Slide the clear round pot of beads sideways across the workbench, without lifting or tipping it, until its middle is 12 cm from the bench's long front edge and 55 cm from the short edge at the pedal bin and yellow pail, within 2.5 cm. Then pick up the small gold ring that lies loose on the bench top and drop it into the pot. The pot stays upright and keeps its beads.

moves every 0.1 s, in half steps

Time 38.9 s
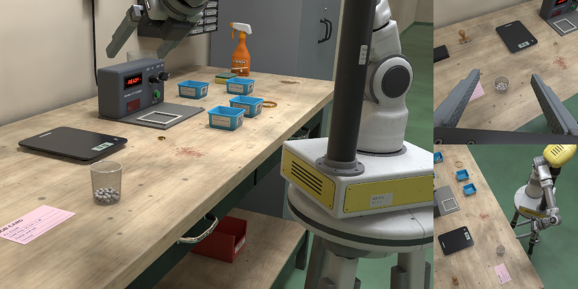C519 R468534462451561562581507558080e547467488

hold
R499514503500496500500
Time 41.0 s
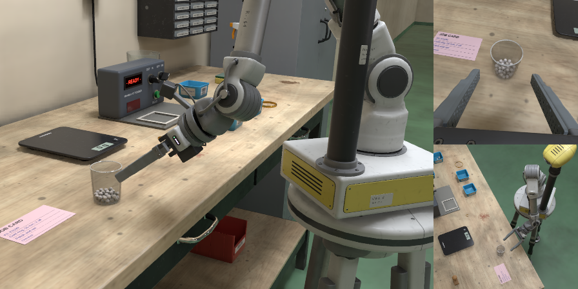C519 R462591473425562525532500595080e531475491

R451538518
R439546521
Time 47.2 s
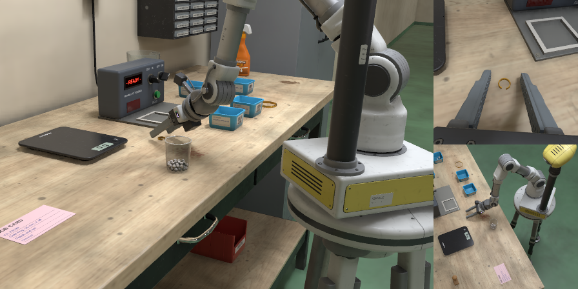C519 R466604575442559556569500573046e527484536

R499510498500500500493
R499512498
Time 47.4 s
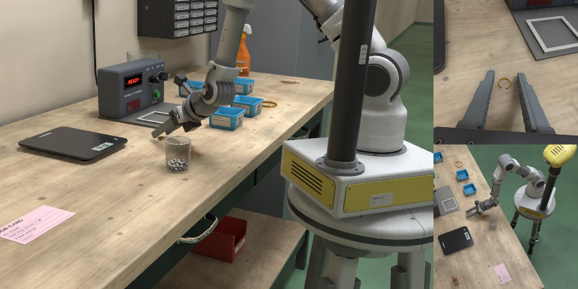C519 R466604575442559556569500573034e526485537

R499508498
hold
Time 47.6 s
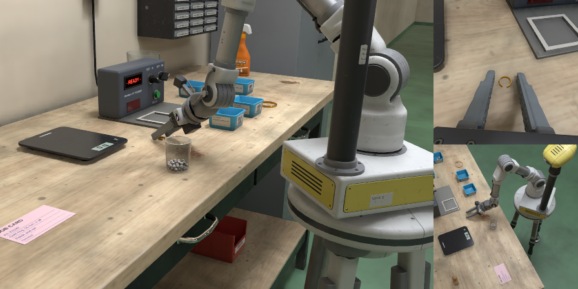C519 R466606575442559556569500573034e525485537

hold
R500500500500500500467
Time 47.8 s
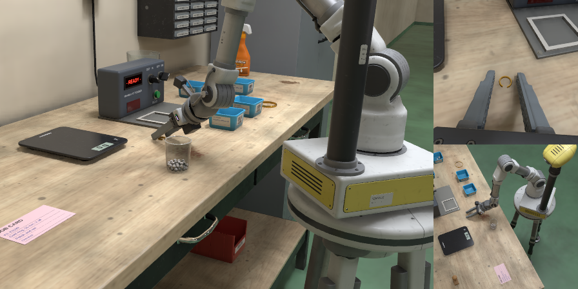C519 R466606575442559556569500573034e525485537

hold
hold
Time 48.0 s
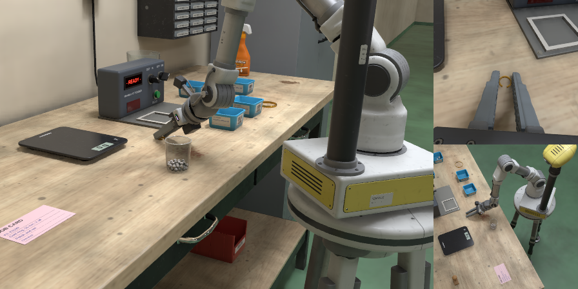C519 R466606575442559556569500573019e525485537

hold
R501494497
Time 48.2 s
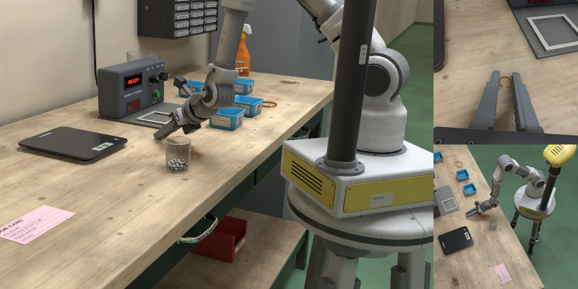C519 R466606575442559556569500573019e525485537

R502474490
R505448478
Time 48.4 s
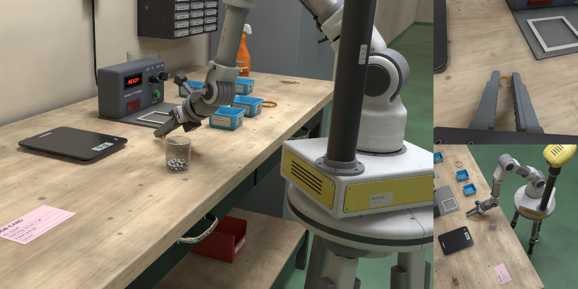C519 R466603574442559556569500573019e526484536

R510420460499502498500
R515412441
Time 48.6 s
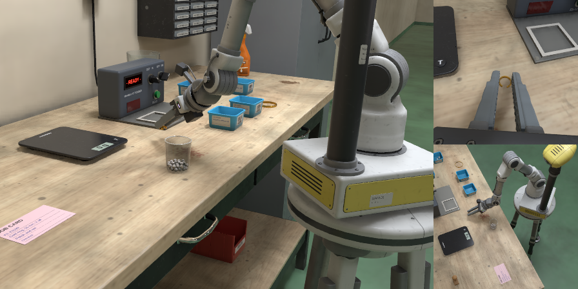C519 R467594570442560556569500572019e531478531

R520418418497504497500
R525440401496504495500
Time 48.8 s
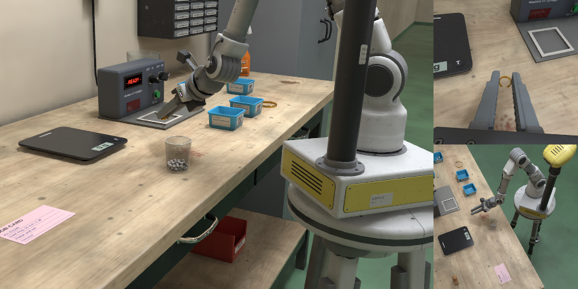C519 R470587561443561556570500571019e538471524

R528464388
R532486382496502495500
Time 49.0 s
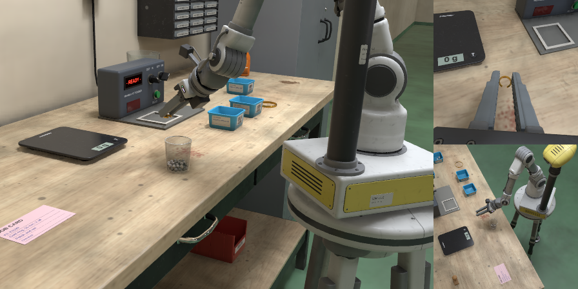C519 R472584553444562555570500571019e543467517

R532498382496502495500e517488442
R531502385496504495500
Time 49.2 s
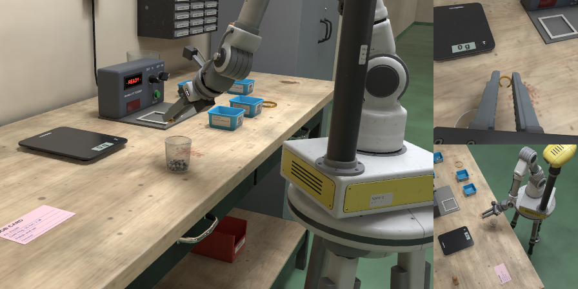C519 R475584542445563555571500570019e545466512

R528506393
R522512413498502496500
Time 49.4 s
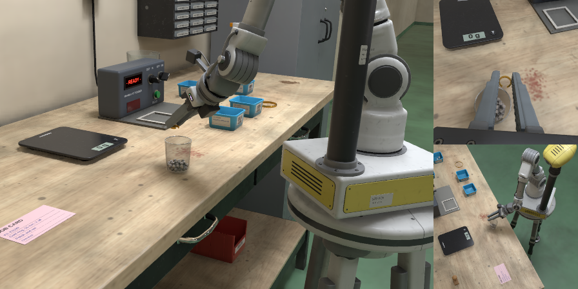C519 R479584529447564555572500570019e546465507

R516518438
R508518464
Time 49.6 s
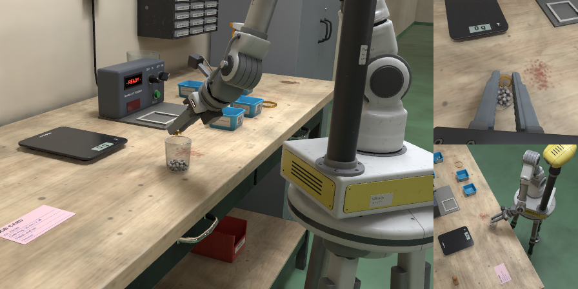C519 R480586523448565555572499569019e544466504

R504512485
hold
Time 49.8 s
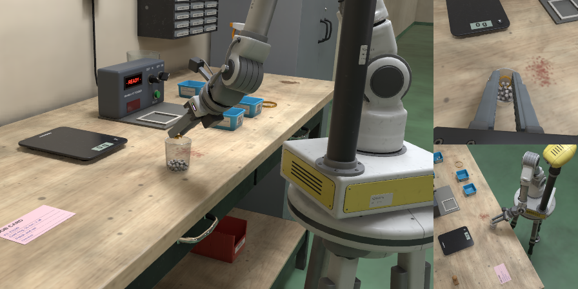C519 R480587522448565555572499569019e543467504

hold
hold
R500500500498500501522
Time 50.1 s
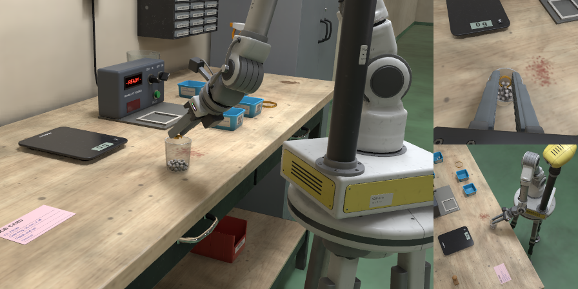C519 R480587522448565555572499570019e543467504

hold
hold
